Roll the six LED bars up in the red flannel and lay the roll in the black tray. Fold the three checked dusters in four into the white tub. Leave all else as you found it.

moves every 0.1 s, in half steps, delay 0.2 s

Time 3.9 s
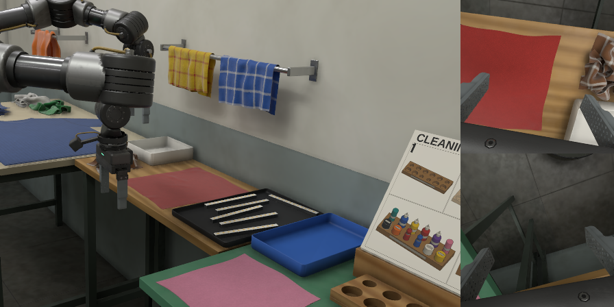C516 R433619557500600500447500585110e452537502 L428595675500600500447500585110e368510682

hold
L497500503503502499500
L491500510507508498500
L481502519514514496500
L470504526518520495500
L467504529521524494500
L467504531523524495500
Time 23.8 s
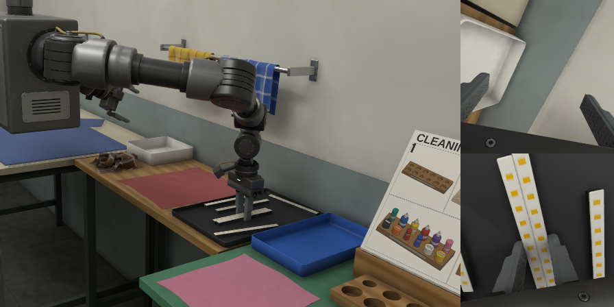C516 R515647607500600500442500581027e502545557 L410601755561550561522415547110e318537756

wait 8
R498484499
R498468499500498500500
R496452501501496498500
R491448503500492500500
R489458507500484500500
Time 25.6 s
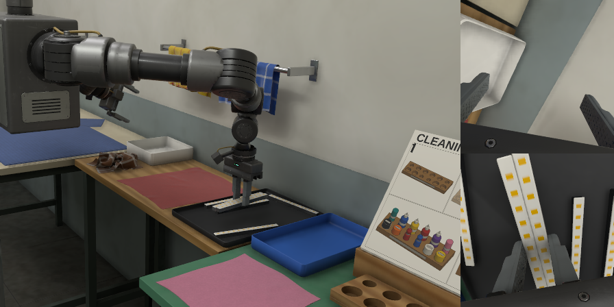C516 R512636609500600500428500569027e502538556 L410601755561550561522415547110e318537756

R470492526500464500500
R467492529500464500500
R464494533500464500500
R463494536500464500500
R460494540500464500500
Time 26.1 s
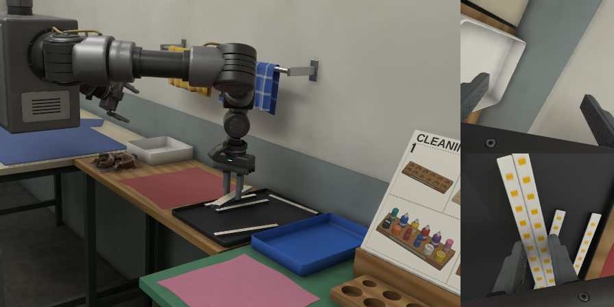C516 R505634615501600501411500545027e502536562 L410601755561550561522415547110e318537756

R457494541500466500500
R455494542500466500500
R455496542500464500500e492490552
R454496544500464500500
R454496546500464500500
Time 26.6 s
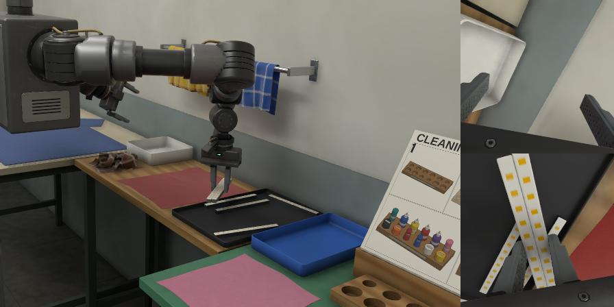C516 R495633625501600501401500517027e502535573 L410601755561550561522415547110e318537756

R450496549500464500500
R450498549500464500500
R450498549500466500500
R448498548500466500500
R451498547500466500500
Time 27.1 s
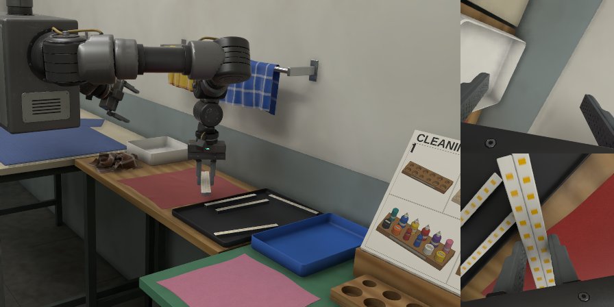C516 R484632636501600501401501487027e499534586 L410601755561550561522415547110e318537756

R450500549500464500500e475494563
R450500551500466500500
R445502554500468500500
R438510562500470500500
R431522570500472500500
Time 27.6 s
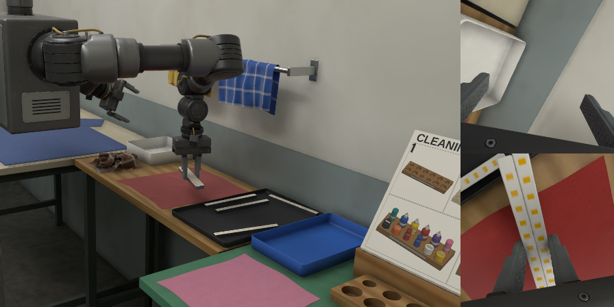C516 R472632648501600500409501459027e493534601 L410601755561550561522415547110e318537756

R436530568500474500500
R445536558500476500500
R465540535500482500500e467524542
R485540514502490501500
R497532501
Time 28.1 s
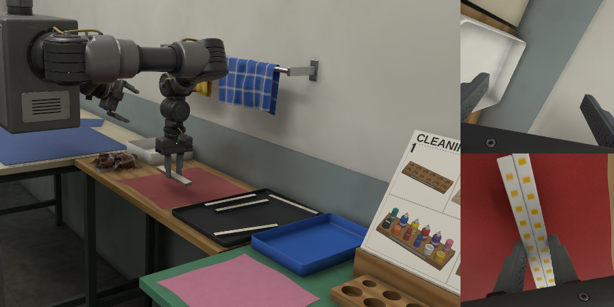C516 R457639663500600500420500440027e482540618 L410601755561550561522415547110e318537756

R503522499
R501512498500500500500
hold
hold
hold
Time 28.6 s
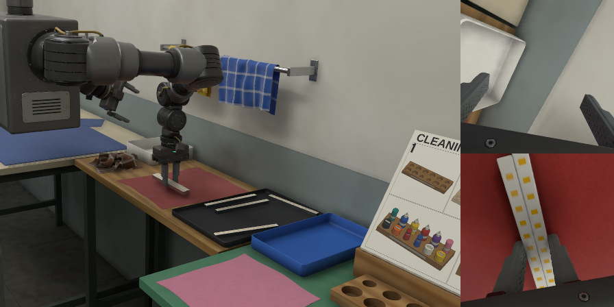C516 R456645664500600500422500438027e482543618 L410601755561550561522415547110e318537756

hold
hold
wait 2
R500502500
R500504500
R500504500
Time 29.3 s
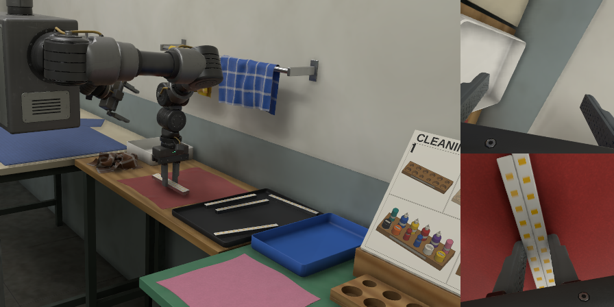C516 R456645664500600500422500438027e482543619 L410601755561550561522415547110e318537756

R502504501
R499504502
R500506500
R500506500
R500506500
